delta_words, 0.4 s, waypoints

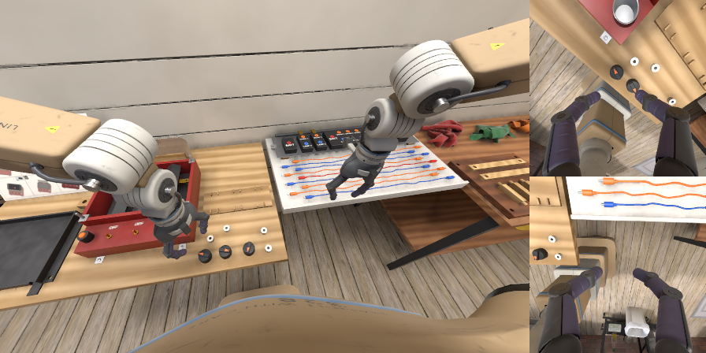R 221 408 271, 0 100 -1, 99 1 14, 45, tips 0 -31 146, 0 30 146. L -188 465 166, 0 100 0, 58 0 82, 51, tips 0 34 146, 0 -34 147. Base. Camera 1457, 0 77 64, 100 0 0

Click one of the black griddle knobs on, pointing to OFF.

R right 0 close 1t500500500i500500500 L left 4 down 134 ccw 1 open 1t500500500i500499500 B500500500
